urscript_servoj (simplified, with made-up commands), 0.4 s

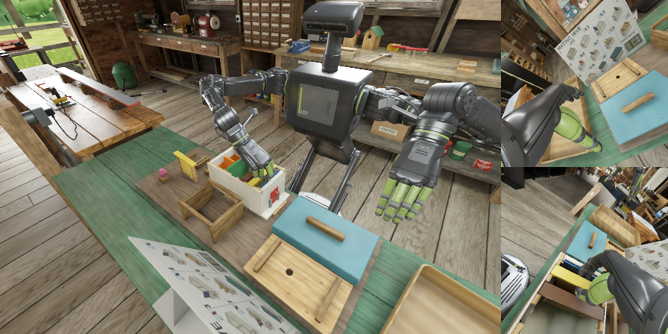R joints 97 28 -92 88 121 -62 -31, 457 3 136, -14 1 -99, 4 100 0, 20, tips 15 27 125, 24 63 125, 6 63 125, -10 41 62, -21 40 56. L joints 101 76 -70 110 -97 87 -147, 451 365 252, 0 0 -100, -100 1 0, 96, tips 15 12 123, 21 -106 124, 4 -106 125, -13 -107 122, -28 -104 102. Torso joints 347. Base. Camera 917 359 646, -58 -51 -63, -64 77 -4
right: servoj([1.6847, 0.4814, -1.6009, 1.5285, 2.1098, -1.0871, -0.5397])
right: rq_move(201)
right: set_thumb([0.015, 0.027, 0.125])
right: set_index([0.024, 0.063, 0.125])
right: set_middle([0.006, 0.063, 0.125])
right: set_ring([-0.010, 0.041, 0.062])
right: set_little([-0.021, 0.040, 0.056])
left: servoj([1.7657, 1.3328, -1.2273, 1.9274, -1.6971, 1.5146, -2.5681])
left: rq_move(0)
left: set_thumb([0.015, 0.012, 0.123])
left: set_index([0.021, -0.106, 0.124])
left: set_middle([0.004, -0.106, 0.125])
left: set_ring([-0.013, -0.107, 0.122])
left: set_little([-0.028, -0.104, 0.102])
set_torso([0.347])
set_base([0.000, 0.000, 0.0000])

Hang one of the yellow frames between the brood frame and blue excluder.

right: servoj([1.6849, 0.4830, -1.6011, 1.5274, 2.1104, -1.0911, -0.5405])
right: rq_move(180)
right: set_thumb([0.015, 0.025, 0.125])
right: set_index([0.024, 0.066, 0.125])
right: set_middle([0.006, 0.069, 0.125])
left: servoj([1.7651, 1.3325, -1.2275, 1.9260, -1.6971, 1.5141, -2.5691])
set_base([0.000, 0.000, 0.0002])
